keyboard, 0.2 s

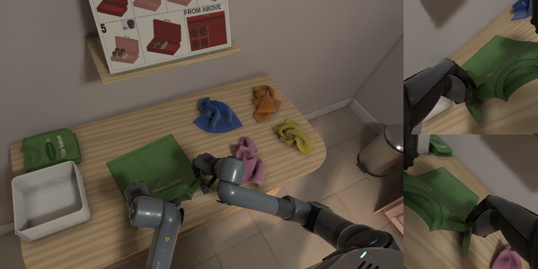R 82 873 441, 0 100 -2, -56 1 83, 0, tips 16 49 120, 24 57 125, 6 51 123, -13 49 121. L -110 872 335, 0 100 0, 47 0 -89, 0, tips 16 -44 121, 24 -57 124, 6 -56 124, -13 -52 121. Base. Camera 1757, 8 81 58, 100 -10 0

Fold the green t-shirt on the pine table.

R> d5 r24 s6 l1 index 0 -2 0 L> d4 r24 s4
